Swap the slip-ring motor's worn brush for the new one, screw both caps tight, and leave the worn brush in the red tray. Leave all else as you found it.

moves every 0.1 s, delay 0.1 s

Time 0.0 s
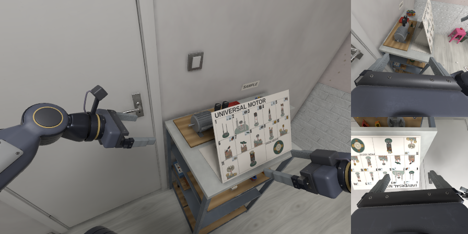C540 R574596310465566566413503451110e576553195 L477586332568554550559501419110e418557227

hold
R500498500 L500498500
R500493500e500493500 L500493500e500493500
R500486500e500485500 L500487500e500485500
R500479500e500479500 L500480500e500479500
R500476500e500479500 L500476500e500479500
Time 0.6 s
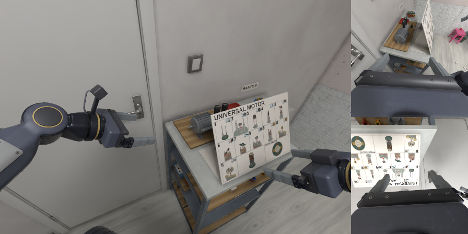C540 R574596310465566566413503451110e576552195 L477586332568553550559501419110e418557227

R500474500e500479500 L500473500e501479500
R500477500e500480500 L500477500e501480500
R500479500e500480500 L500479500e500480500
R500480500e500479500 L500480500e500479500
R500480500e500479500 L500480500e500479500
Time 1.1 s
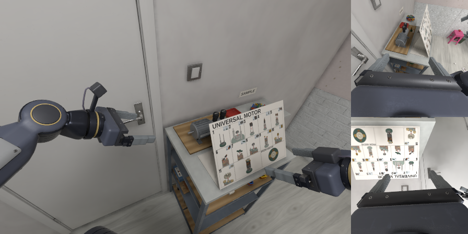C540 R574594310465566566413503451110e576552195 L477584332568554550559501419110e418557227

R500479500e500479500 L500479500e500479500
R500479500e500480500 L500479500e500480500
R500480500e500480500 L500479500e500480500
R500481500e500480500 L500481500e500480500
R500479500e500479500 L500480500e500479500
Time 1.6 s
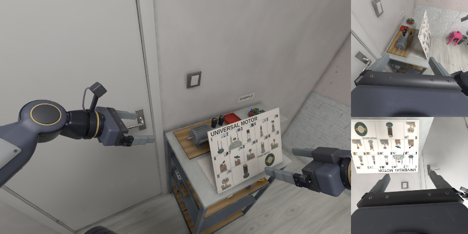C540 R574594310465566566413503451110e576552195 L477584332568554550559501419110e418557227

R500480500e500479500 L500480500e499479500
R500484499e500480500 L500484500e499480500
R500491499e500484500 L500490500e499485500
R500496500
hold
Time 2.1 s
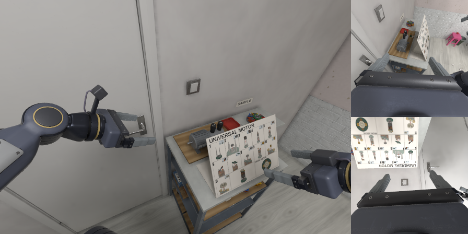C540 R574597310465566566413503451110e576552195 L477586333568554550559501419110e418557227

hold
hold
hold
B500498501
B501492507
B502482516
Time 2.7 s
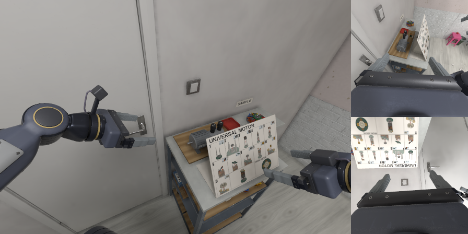C540 R575596310465566566413503451110e578552196 L477586332568553550559501419110e419557227

B503471525
L504499499 B504461533
B506452541
B507444548
B508440552
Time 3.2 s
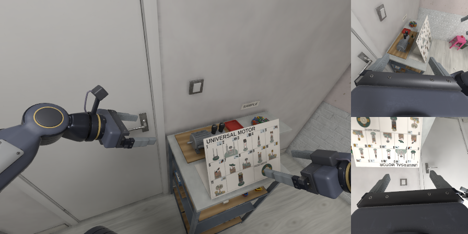C540 R575596310465566566413503451110e581552196 L478586332568553550559501419110e422557225

B509435557
B509434558
B509434558
B509436555
B508438553
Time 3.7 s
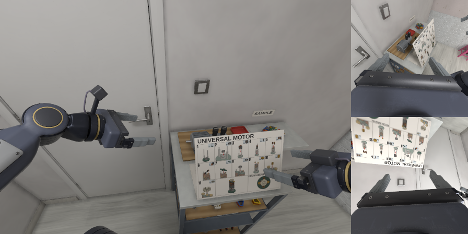C540 R574596310465566566413503451110e580552197 L477586333568553550559501419110e421557226

B507443550
B506450544
B505458537
R497499501 B504467529
B503477520
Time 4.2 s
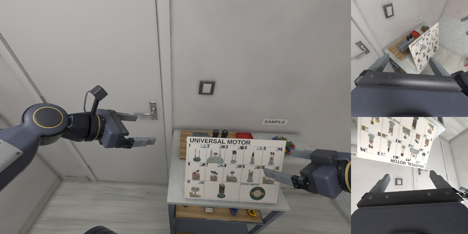C540 R574596310465566566413503451110e577552196 L477586332568554550559501419110e419557226

B501489509
B501493503
B503487504
B507473507
B510460510
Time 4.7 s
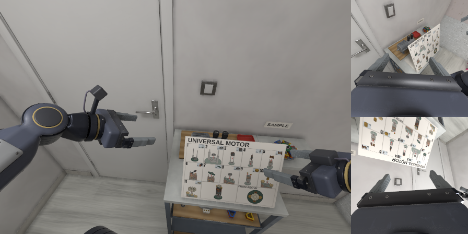C540 R575596310466566566413504451110e580552195 L478586332568553550559501419110e422557227

B512450513
B514444515
B515441516
B515441516
B513446515
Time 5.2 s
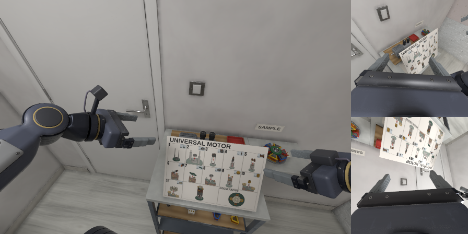C540 R574596310465566566413503451110e580552196 L477586332568553550559501419110e421557227

B511454513
B509464510
B506475506
B503489503
hold
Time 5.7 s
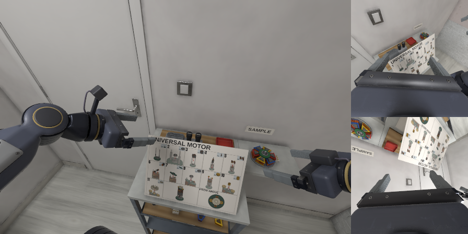C540 R574596310465566566413503451110e575552195 L477586332568554550559501419110e417557227

B500500500
B500498500
B501496501
B501496501
B501495501
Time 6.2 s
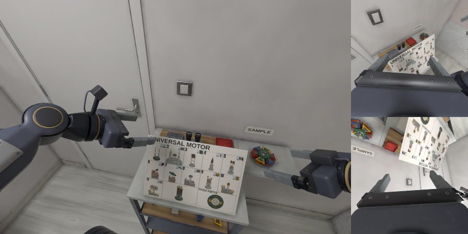C540 R574596310465566566413503451110e576552195 L477586332568554550559501419110e418557227

B501494501
B502494502
B502493502
B502492502
B502492502
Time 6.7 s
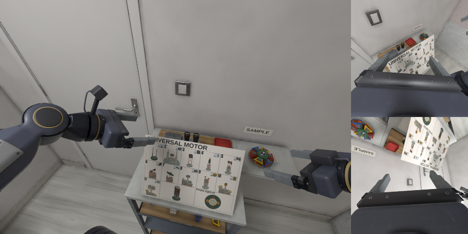C540 R574596310465566566413503451110e577552195 L477586332568554550559501419110e419557227

B502491502
B502490503
B502490503
B502490503
B502490502
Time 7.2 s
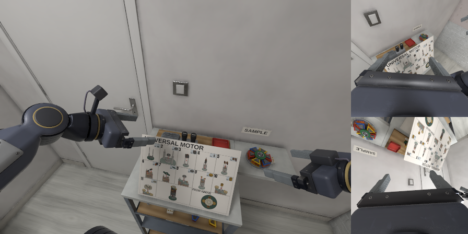C540 R574596310465566566413503451110e577552195 L477586332568554550559501419110e418557227

B503490503
B503490503
B503489503
B502489502
B502490503
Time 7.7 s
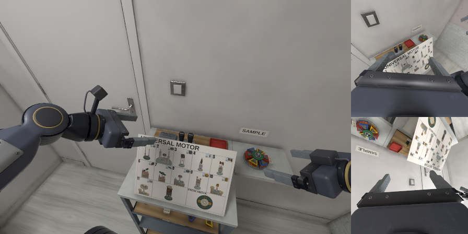C540 R574596310465566566413503451110e577552195 L477586332568554550559501419110e419557227

B502490503
B503490503
B503491502
B502492502
B501492502
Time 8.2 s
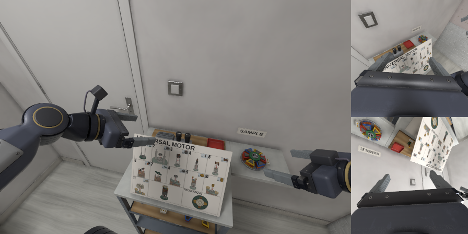C540 R574596310465566566413503451110e576552195 L477586332568554550559501419110e418557227

B502492502
B502493502
B502493502
B501494502
B501495501
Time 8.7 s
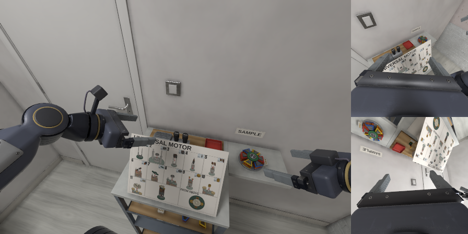C540 R574596310465566566413503451110e577552195 L477586332568554550559501419110e418557227

B501497501
B501497501
hold
B500499500
hold
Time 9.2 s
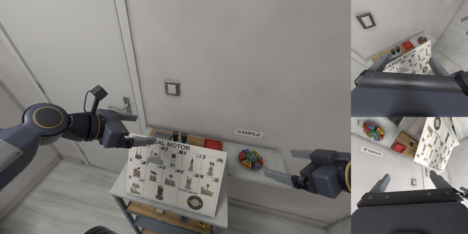C540 R574596310465566566413503451110e576552195 L477586332568554550559501419110e418557227

hold
hold
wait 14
R499500505500497497500 L503500505500502503500
R497500511501493494500 L507499511500504507500
R496500517501489492500 L512499519501505512500
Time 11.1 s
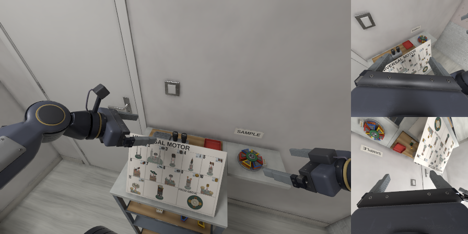C540 R574596312465567565416507447110e578551198 L479586335567557548556504418110e419555231

R495501520501487490500 L515499523501507514500
R495501522501485489500 L516500524501508515500
R494501523501484488500 L516502525501509516500
R495502522501484489500 L515504525500509516500
R494503522502484490500 L515505525500509515500
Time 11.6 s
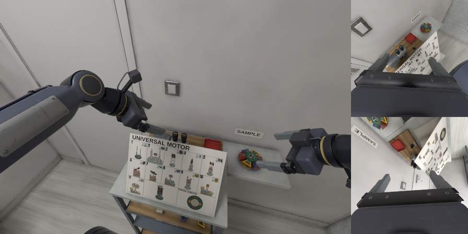C540 R571597323462574556437523426110e582546214 L487587347554574540540519410110e425546252

R495504521502484490500 L516509524499510514500
R494504521502484490500 L516514523499511515500
R494506522502484490500 L515517524499511515500
R494508521502484491500 L515518523499511514500
R494510521502483492500 L515523523498511513500
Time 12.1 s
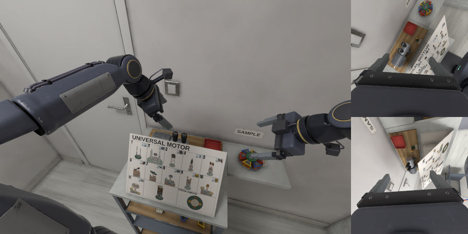C540 R568600335461579547467535412110e584543231 L495594361539588528515524404110e433544276

R494510521502483492500 L515527523497511513500
R494512521502483492500 L515531523497512513500
R495514520502483492500 L515534523497512512500
R495516520502483493500 L514536522496512512500
R494517520502483493500 L514539523496512512500
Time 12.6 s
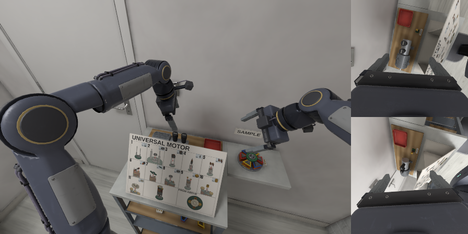C540 R565608347459584536502540409110e584544249 L503612374522596515488518402110e447549300

R494519521502483493500 L514541523496512511500
R495519521502483494500 L514541521495512510500
R495521520503482495500 L513542520495512510500
R494524520503482495500 L512541519495511509500
R494525520502482495500 L509531515496508507500
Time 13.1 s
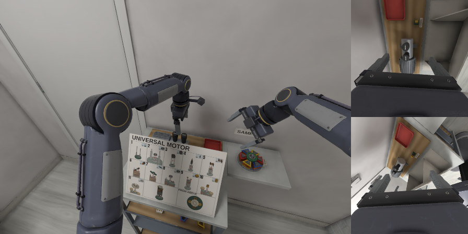C540 R562620359458587526536542417110e584549267 L511635386505600503464504407110e464563320

R494525521502482495500 L506520510498508505500
R494526521502482495500 L503509504499516502500
R494528520503482496500 L501503500500528500500
R494528520503482497500 L499499499501540500500
R495527519502483497500 L499499499500548500500
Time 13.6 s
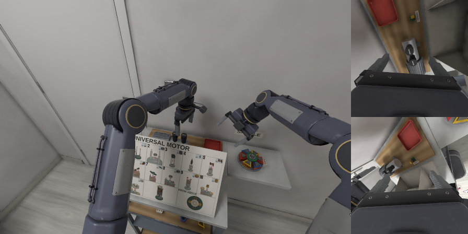C540 R559634370458590515565541436110e583560286 L513641388500600500429500430110e467569325

R496521516502486498500 L500499499500551500500
R496515511502488498500 L500499499500552500500
R498507504506484497500 L499499498500553500500
R499501500511477497500 L499499498500552500500e492509507
R500498499515468497500 L499499499500552500500
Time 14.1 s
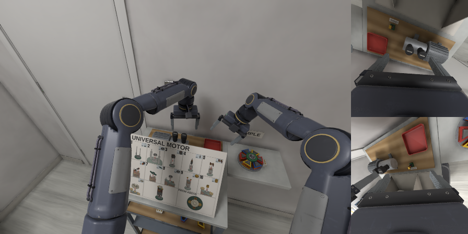C540 R557641376459591510584542464110e584568294 L512640388500600500402500518110e463571328

R500499499518460496500 L500500499500553500500
R500499499520456495500 L500500499500553500500
R500499499520456495500 L500499499500552500500
R500499498520455495500 L499499499500553500500
R500500499520455495500 L499499499500554500500
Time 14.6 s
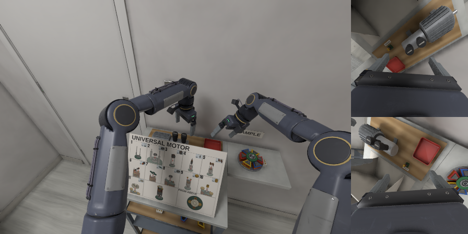C540 R558641376459591510582532548110e589570293 L512640389500600500461500592110e460574330

R499499499521456495500 L500499498500553500500
R500499499520457495500 L500499499500552500500e495509506
R500499498517463496500 L500500499500553500500
R499500499513471497500 L499500499500554500500
R499500499507484498500 L500499499500552499500
